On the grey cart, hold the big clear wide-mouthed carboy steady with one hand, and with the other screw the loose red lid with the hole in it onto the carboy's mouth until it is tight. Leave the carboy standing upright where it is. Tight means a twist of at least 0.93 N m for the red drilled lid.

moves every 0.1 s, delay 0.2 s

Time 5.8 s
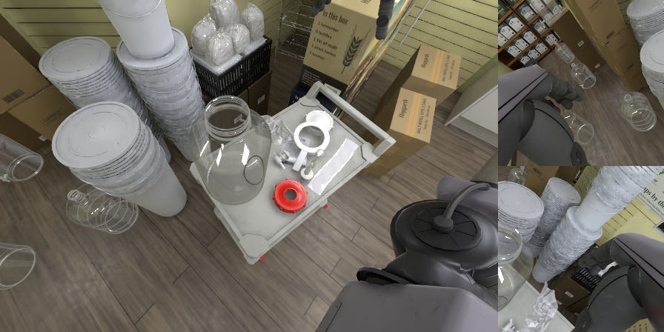C563 R544547343500600500426500567096t515488623i526605624m505606625r484606622l460602603e626550310 L351550227500600500574500433096t515512623i526394624m505394625r484394622l460398603e429505158 E452563

hold
Lt500502500i500498499m500499500
Lt500508497i501490495m500494497r500497499l500499500
Lt500516492i502480488m500487492r499489494l499494496
Lt500520488i503475482m500480486r498480487l498489492
Lt500518487i502480483m500481485r498480485l496482485
Lm500489490r499488489l496483484
Lm500493493r499494494
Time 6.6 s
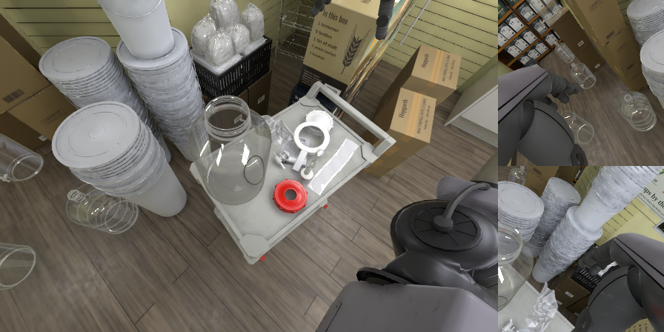C563 R544547343500600500426500567096t515488623i526605624m505606625r484606622l460602603e626550310 L351550227500600500574500433096t515531613i528374613m505377615r482378613l459391599e429505158 E452563

Lr499495495
Ll499497495
Rt500499500i500502499 Lr500498498
Rt500492497i501510495m500506497r500503499l500501500 Lt500501499
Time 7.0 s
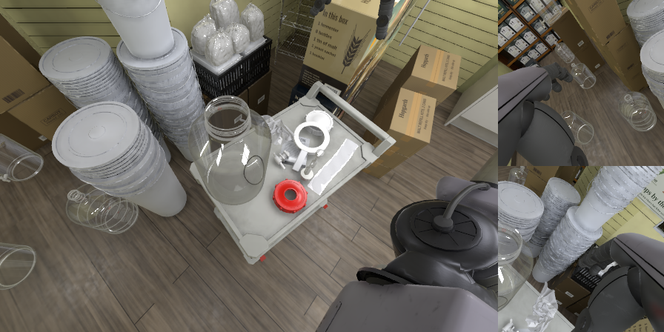C563 R544547343500600500426500567096t515488623i526605624m505606625r484606622l460602603e626550310 L351550227500600500574500433096t515537608i529368605m505367605r481368603l456377585e429505158 E452563

Rt500483491i502517490m500513492r499511494l499506496
Rt500479487i503523484m500521485r498520487l498511492
Rt500482487i502520483m500520484r498521484l496518485
Rr499512489l496517484
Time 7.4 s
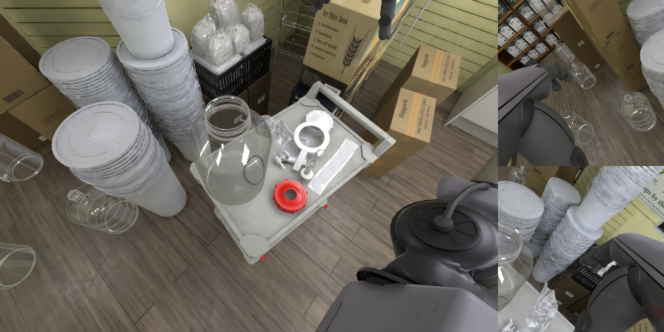C563 R544547343500600500426500567096t515476618i527616620m505615620r483613618l460604602e626550310 L351550227500600500574500433096t515537607i529368605m505367605r481367602l456377584e429505158 E452563

Ri501506493m500507494r499506494
Rr500504496
Rl499503495
R500498500e500498500 L500498500
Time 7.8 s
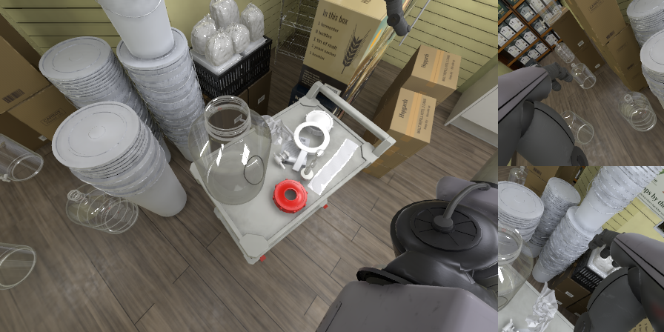C563 R544547343500600500426500567096t515463608i529632605m505633606r481630604l456622585e626550310 L351550227500600500574500433096t515537607i529368605m505367605r481367602l456377584e429505158 E452563

R500492500e500492500 L500492500e500492500
R500484500e500485500 L500484500e500484500
R500477500e504468491 L500478500e500479500
R499472500e509448476 L500473500e501477501
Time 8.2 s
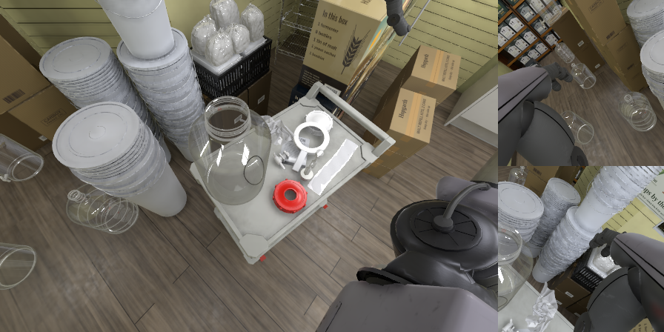C563 R545546343500600500426500567096t515463608i529632604m505633605r481633602l456623584e626547310 L351548227500600500574500433096t515537607i529368605m505367605r481367602l456377584e429503158 E452563

R500472500e508452479 L500473500e501476501
R500475500e503466490 L500475500e500478501
R499478500e499482502 L500478500e500479500
R500478500e499481502 L500479500e500478500
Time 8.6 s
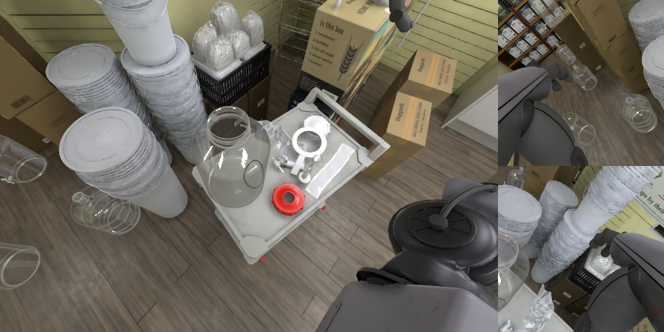C562 R540545347500600500425500566096t515463608i529632604m505634605r481633602l456623584e625538307 L348547228500600500575500434096t515537607i529368605m505367605r481367602l456377584e428503161 E452563

R499478500e499480502 L500479500e500478500
R500478501e500478500 L500479500e500478500
R500478500e500479501 L500478500e500478500
R500481500e497489509 L500481500e499479499
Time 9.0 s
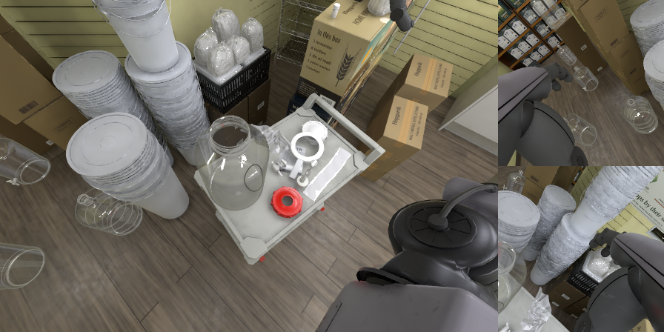C563 R540545346500600500425500566096t515463608i529632604m505634605r481633602l456623584e625539308 L348548227500600500575500434096t515537607i529368605m505367605r481367602l456377584e428503160 E452563

R500487500e489513527 L500486500e499481499
R499494500e490515523 Le499489499
hold
hold
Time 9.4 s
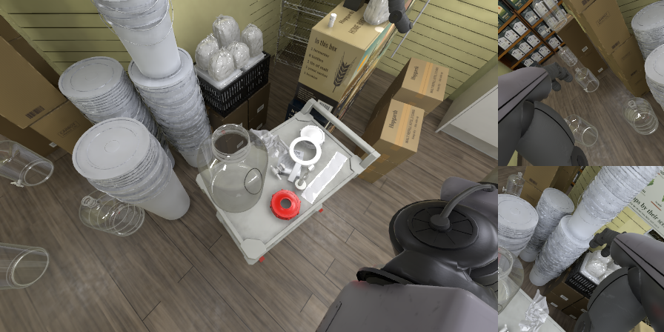C563 R540545345499600500425500567096t515463608i529632604m505634605r481633602l456623584e622548312 L348548227500600500575500433096t515537607i529368605m505367605r481367602l456377584e427503159 E452563

R501500500
hold
hold
B498496500
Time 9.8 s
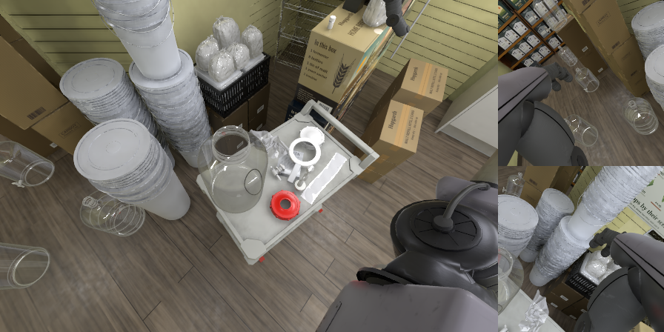C563 R539549344500600500425500567096t515463608i529632604m505634605r481633602l456623584e621551311 L346552227500600500575500433096t515537607i529368605m505367605r481367602l456377584e425507158 E452563

B496490501
B493482502
B490475503
B486468503
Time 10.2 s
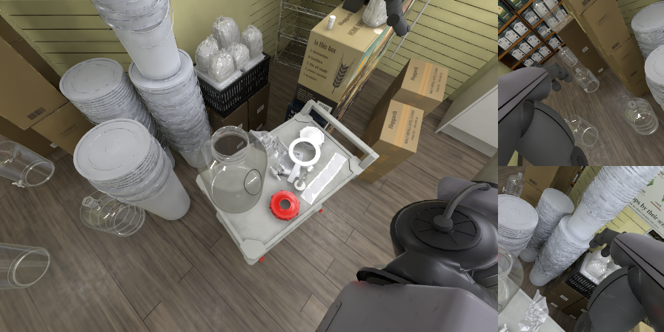C562 R543546346500600500425500567096t515463608i529632604m505634605r481633602l456623584e626548313 L350549228500600500575500433096t515537607i529368605m505367605r481367602l456377584e430504160 E452563

B484462503
B481455504
B479449505
B477444506
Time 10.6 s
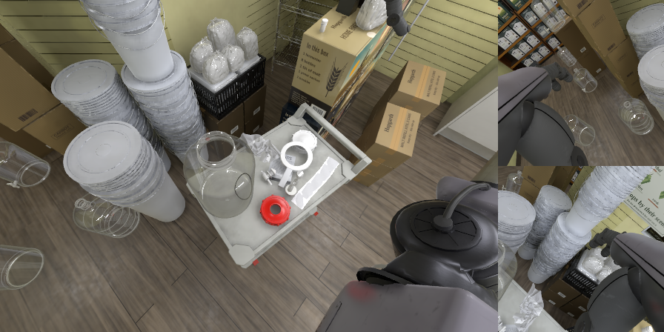C563 R545547346500600500425500566096t515463608i529632604m505634605r481633602l456623584e629549314 L352550228500600500575500434096t515537607i529368605m505367605r481367602l456377584e434505161 E452563

B475440506
B474437506
B473435506
B472432506
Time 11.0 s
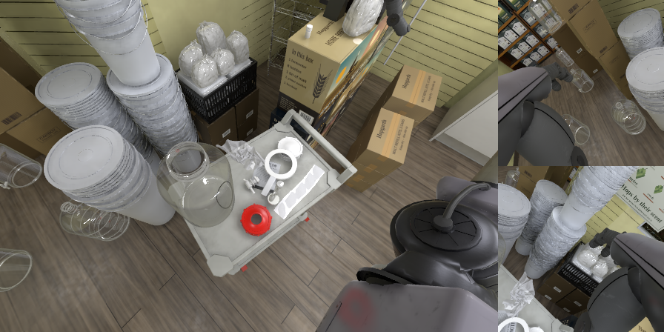C563 R552546349500600500425500566096t515463608i529632604m505634605r481633602l456623584e637548318 L359549231500600500575500434096t515537607i529368605m505367605r481367602l456377584e442504164 E452563

B471430506
B471430506
B472431507
B473433507
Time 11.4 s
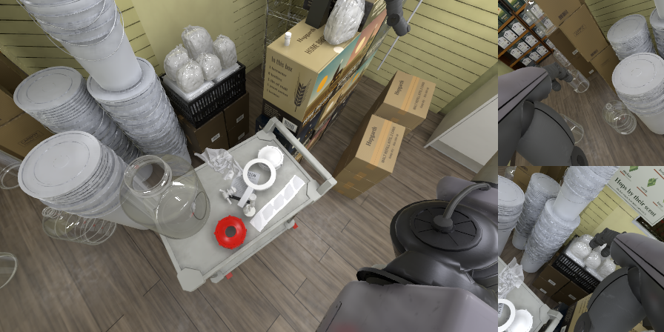C563 R549552345500600500425500566096t515463608i529632604m505634605r481633602l456623584e634553314 L356554227500600500575500434096t515537607i529368605m505367605r481367602l456377584e439509160 E452563

B473434506
B474437506
B476442506
B477446505
